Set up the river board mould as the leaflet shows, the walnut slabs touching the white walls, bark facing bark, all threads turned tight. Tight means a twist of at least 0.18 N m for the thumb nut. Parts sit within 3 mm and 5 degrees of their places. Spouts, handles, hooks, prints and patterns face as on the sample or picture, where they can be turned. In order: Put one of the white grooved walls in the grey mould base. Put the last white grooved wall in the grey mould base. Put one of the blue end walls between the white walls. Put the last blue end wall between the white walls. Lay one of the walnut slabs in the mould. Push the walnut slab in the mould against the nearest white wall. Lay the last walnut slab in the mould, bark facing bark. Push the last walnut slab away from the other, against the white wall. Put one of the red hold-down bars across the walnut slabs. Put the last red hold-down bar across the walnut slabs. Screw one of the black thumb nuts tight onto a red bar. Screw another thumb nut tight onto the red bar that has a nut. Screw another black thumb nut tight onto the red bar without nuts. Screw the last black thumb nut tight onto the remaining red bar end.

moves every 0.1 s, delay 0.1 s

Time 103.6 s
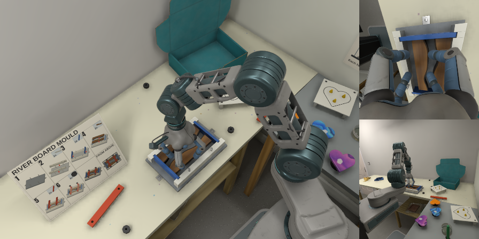C556 R506747379514597482513516598067t500457657i543500658m500543658r457500658e547637369

R512503512490507494500
R507507506495504497500
R503508501498501499500
R502505499
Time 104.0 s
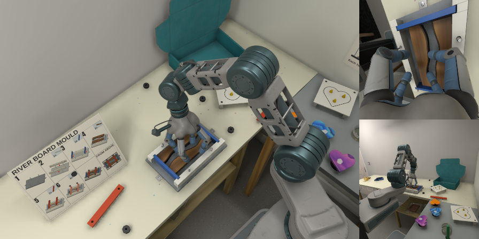C556 R511748384520593468525527593067t500457657i543500658m500543658r457500658e546642377

R504502497e505501501
R506501495
R508500493
R508500493
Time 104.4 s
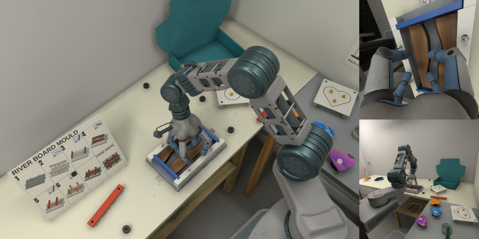C556 R513749383520592468525527593067t500457657i543500658m500543658r457500658e547643378

R507500493
R505500495500501500500i500500499
R503500497
hold
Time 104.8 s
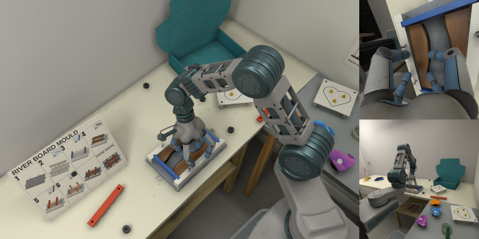C556 R516750380520592468526527593067t500457657i543500658m500543658r457500658e549641377

hold
hold
R499499501i500500501
R497496502
R494489500
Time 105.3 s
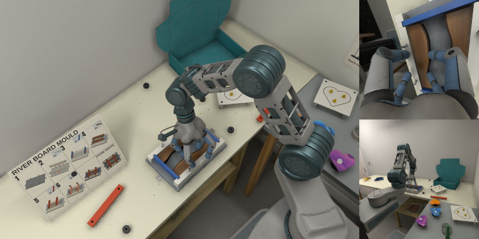C556 R516749380520592468526527593068t500457657i543500657m500544658r457500658e549641377

R490483496501499501500t500504500i495500500m500495500r505500500
R476483487502497503500i494500500
R461488478504494504500t500504500i494500500m500495500r505500500
R453493474505493505500t500501500i499500500m500499500r501500500
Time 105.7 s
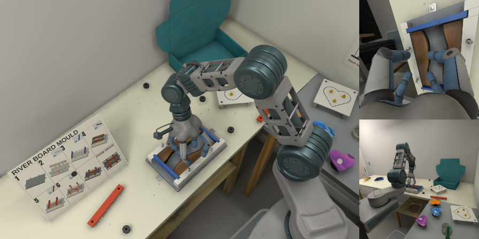C556 R511743378519593469524526594062t500460657i540500658m500540658r460500658e548638374

R451496473505492506500t500504499i493500498m500493498r507500498
R452498473505492506500t500503500i499500500m500498500r502500500
R451500472505491506500t500505499i491500498m500492498r508500498
R451500472506491506500t500500501i502500501m500501501r498500501
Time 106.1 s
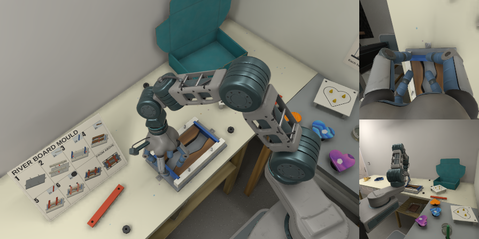C556 R493741368515596477513522597055t500463657i535500657m500536657r464500657e538639364

R452499472506491506500
R452500472506491506500e475512478
R451500473506491506500i502500500
R451501473506491505500
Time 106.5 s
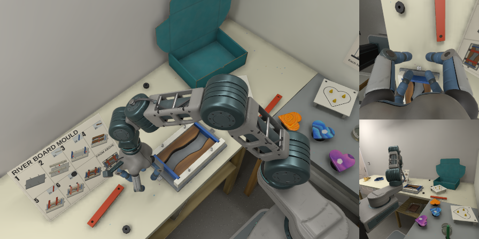C556 R469742354508599487496513599053t500463658i536500658m500536657r464500657e527642354

R452501473506491505500
R456502475506493504500
R462503479505495504500
R475505486504496503500
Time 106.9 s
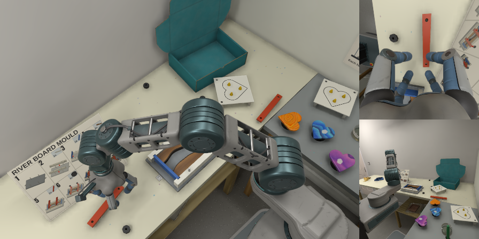C556 R450742342503600496483504598054t500463658i536500657m500536658r464500658e514649343

R488506494
R496504499
hold
hold
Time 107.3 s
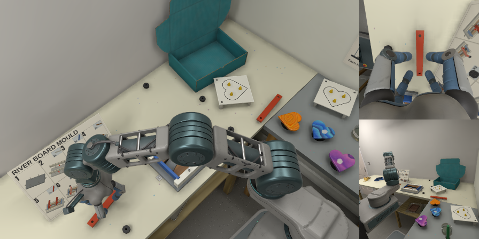C556 R443744338501600500479501598054t500463658i536500657m500536658r464500658e509653338

hold
hold
hold
R500509501501500501500
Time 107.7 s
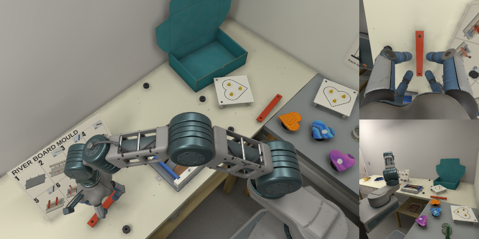C556 R442744338501600500480501598054t500463658i536500657m500536658r464500658e509653338

R500518501
R500523500
R500523500t500506500i494500500m500494500r506500500
R500519500t500512500i488500500m500488500r512500500
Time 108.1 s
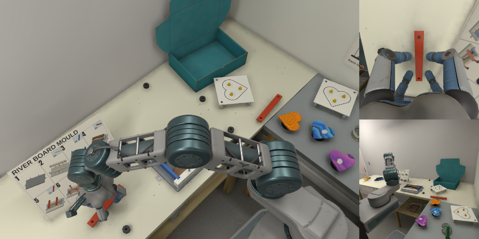C556 R442752338500600500480500598054t500463658i536500657m500536658r464500658e508655338

R500513500t500512500i488500500m500488500r512500500
R500507500t500508497i489500496m500488496r512500496
Rt500517491i474500487m500473486r526500486
Rt500526485i462500475m500461474r539500475
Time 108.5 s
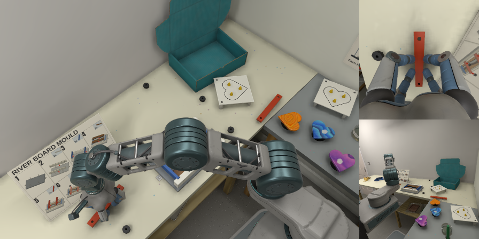C556 R442756338499600500480499598034t500474658i527500658m500527658r473500658e506658338

Rt500526485i461500474m500460473r539500474
Rt500526485i460500473m500460472r540500473
Rt500526485i460500472m500460472r540500472
hold
R500499501
R501490501500499500500
R503480502500496500500
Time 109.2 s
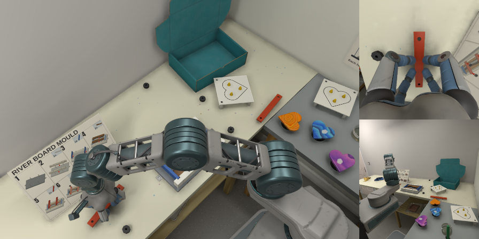C556 R442756338500600501480499598029t500476655i524500656m500524656r476500656e506658338

R512474507500491500500
R519475513500486500500
R525481517500483500500
R527487517500482500500
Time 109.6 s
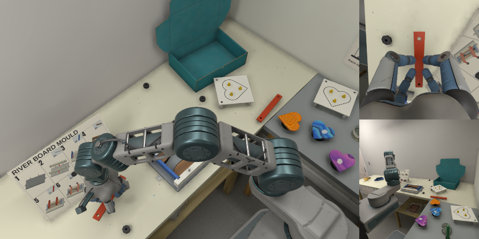C556 R448746342499600501464499593029t500476655i524500656m500524656r476500656e512651340

R527492517500482499500e524489514
R527494517500482499500
R526497517500482499500
R525498516500482499500
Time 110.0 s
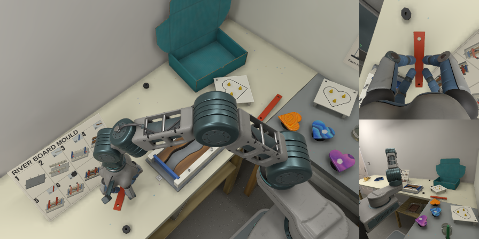C556 R459743350499600501441499580029t500476655i524500656m500524656r476500656e523645346

R525499516500482499500
R525499516499482500500
R525499516499483500500
R525499516500483499500
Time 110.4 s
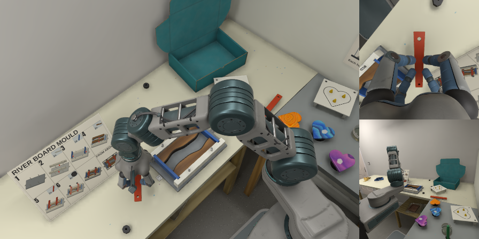C556 R470742357499600500421499562029t500476655i524500656m500524656r476500656e531641351

R525499516500482499500
R525499517500482500500
R526500517500483500500
R527500517500483499500
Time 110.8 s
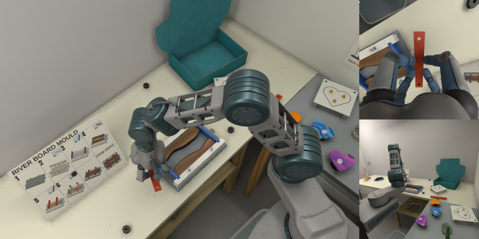C556 R480742365499600500408499539029t500476655i524500656m500524656r476500656e539638355

R528500518500482499500
R529499519500482499500
R529499519500484500500
R526500517500486500500
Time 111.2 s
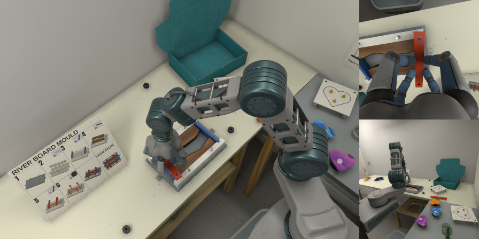C556 R491742372500600500401500516029t500476655i524500656m500524656r476500656e548635359

R519503512500490500500
R511504507500495499500
R504503503500498499500
R501501501t500525486m500459471
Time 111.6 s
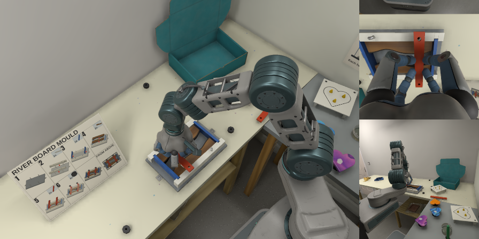C556 R499743377500600500400500501029t500476655i524500656m500524656r476500656e554634362

hold
hold
R500500500500500501500
R499500500501500501500
R500501500501500501500
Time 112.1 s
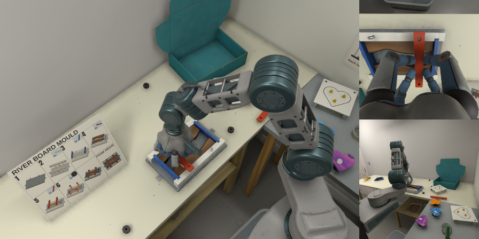C556 R499743378499600500400499501029t500476655i524500656m500524656r476500656e554634362

R500503499
R500505500
R500506500
R500506500
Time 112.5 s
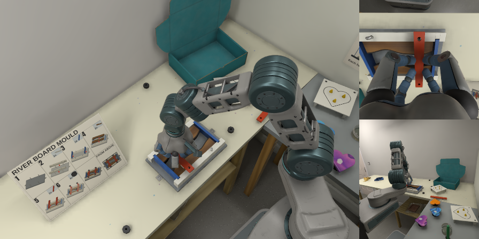C556 R499745377499600501400499501029t500476655i524500656m500524656r476500656e554634362

R500505500
R500505500
R500505500
R500505500
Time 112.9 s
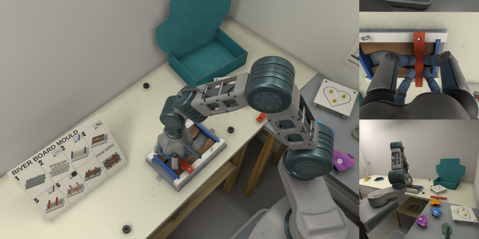C556 R499747377499600501400499501029t500476655i524500656m500524656r476500656e552635362

R500505500
R500505500
R500505500
R500505500
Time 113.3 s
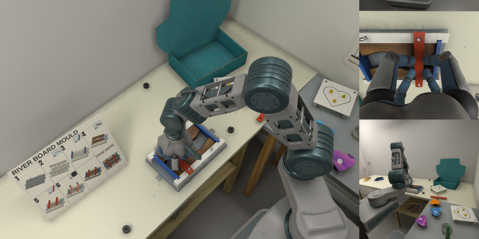C556 R499749377499600501400499501029t500476655i524500656m500524656r476500656e551636362

R500500500
hold
hold
hold
hold
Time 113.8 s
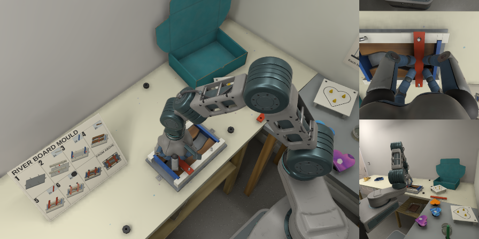C556 R499749377499600501400499501031t500475656i525500656m500525656r475500656e551636362

hold
Rt500521489i465500477m500464476r536500477
Rt500509496i484500492m500484492r516500492
Rt500499500i501500500m500501500r499500500
Rt500497500i503500500m500503500r497500500
Rt500496500i504500500m500504500r496500500
R500499500t500492500i508500500m500508500r492500500
R502491502t500490502i509500501m500510501r491500501
R506482505501502501500i508500501m500509501r491500501
R516481515503506505500t500497501i504500501m500504501r496500501
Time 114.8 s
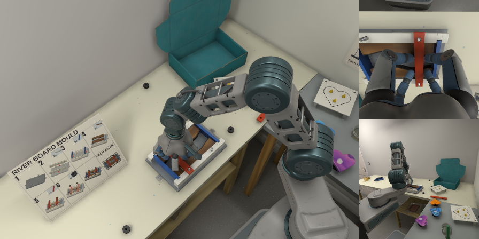C556 R499749377499600501400499501044t500468656i531500656m500531657r469500657e552635362

R525486523506511508500m500501500
R531491527507514509500
R530495526508514509500
R528498525508514509500
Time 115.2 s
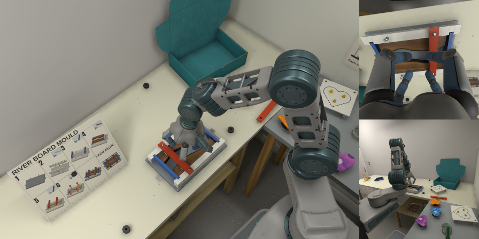C556 R508741387489599509402488514054t500463657i537500657m500537657r463500658e566630362

R527499524509514509500
R527500524509514509500
R527500523508514509500
R528500522508515509500
